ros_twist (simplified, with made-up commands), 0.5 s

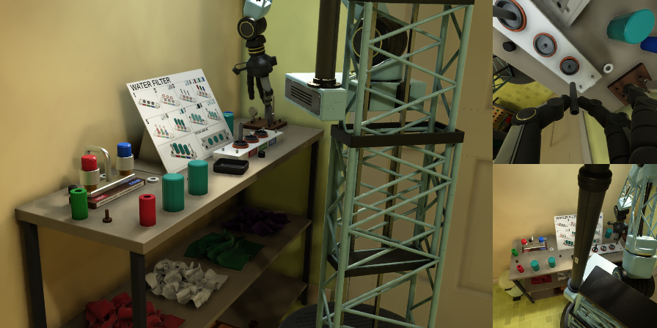R 541 178 1018, 8 -25 -97, 100 1 8, 8, tips 0 -18 175, 30 95 177, 0 13 177, -30 95 176. Camera -1373 762 1400, 92 -25 -30, -25 -97 3

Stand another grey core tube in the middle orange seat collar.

twist: {linear: {x: -0.116, y: 0.124, z: -0.032}, angular: {x: 0.01, y: 0.01, z: -0.72}}
gripper: {position: 0.000}
thumb: {thumb_x: 0.000, thumb_y: 0.000, thumb_z: 0.000}
index: {index_x: 0.000, index_y: 0.000, index_z: 0.000}
middle: {middle_x: 0.000, middle_y: 0.000, middle_z: 0.000}
ring: {ring_x: 0.000, ring_y: 0.000, ring_z: 0.000}
